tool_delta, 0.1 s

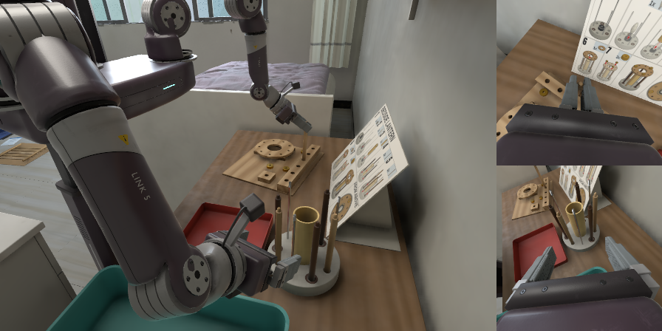R 16 372 334, 47 57 68, 82 1 -57, 94. L 199 421 961, 77 64 -5, -7 0 -100, 13. Base. Camera 598, -2 52 86, 100 4 0

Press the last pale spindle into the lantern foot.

R500500500 L500500500500500500487 B500500500
